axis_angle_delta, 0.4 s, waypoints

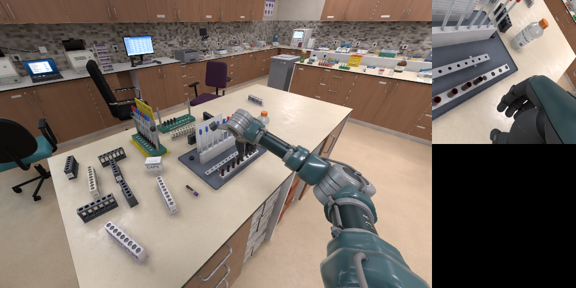R 582 -423 182, -13 -2 -99, 66 -75 -7, 26, tips 15 26 125, 21 67 125, 4 68 125, -12 69 122, -27 71 109. Base. Head -29 35. Camera 131 -48 655, 71 -39 -58, -48 -88 0

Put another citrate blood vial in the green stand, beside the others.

position: 7.7 -4.5 -6.3; rotation: -0.18 -0.01 0.98 26.4; gripper: 2.6; thumb: 0.0 0.0 0.0; middle: 0.0 0.0 0.0; ring: 0.0 0.0 0.0; little: 0.0 0.0 0.0
base: 0.0 0.0 0.0
head: 0.1 -0.1
